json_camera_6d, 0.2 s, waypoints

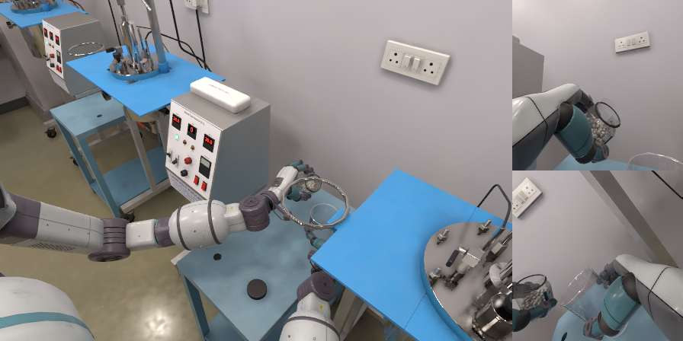R 228 194 1046, -21 -45 86, 97 -15 16, 84, tips 22 6 153, 29 110 155, 6 111 154. L 180 45 1073, 72 14 67, -8 99 -12, 59, tips 20 -18 153, 30 -95 154, 6 -99 155. Camera 1579, -1 -74 -67
{"right": {"position": [0.228, 0.194, 1.046], "rotation": [-0.061, -0.877, -0.476, 0.975, -0.155, 0.160], "gripper": 0.084, "thumb": [0.022, 0.006, 0.153], "index": [0.029, 0.110, 0.155], "middle": [0.006, 0.111, 0.154]}, "left": {"position": [0.180, 0.045, 1.073], "rotation": [0.685, -0.034, -0.728, -0.082, 0.989, -0.123], "gripper": 0.059, "thumb": [0.020, -0.018, 0.153], "index": [0.030, -0.095, 0.154], "middle": [0.006, -0.099, 0.155]}}

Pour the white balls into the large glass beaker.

{"right": {"position": [0.227, 0.194, 1.046], "rotation": [-0.061, -0.876, -0.478, 0.975, -0.155, 0.160], "gripper": 0.070, "thumb": [0.024, 0.034, 0.151], "index": [0.029, 0.093, 0.155], "middle": [0.007, 0.101, 0.153]}, "left": {"position": [0.180, 0.045, 1.071], "rotation": [0.688, -0.026, -0.725, -0.086, 0.989, -0.117], "gripper": 0.044, "thumb": [0.024, -0.052, 0.146], "index": [0.030, -0.074, 0.150], "middle": [0.006, -0.086, 0.152]}}
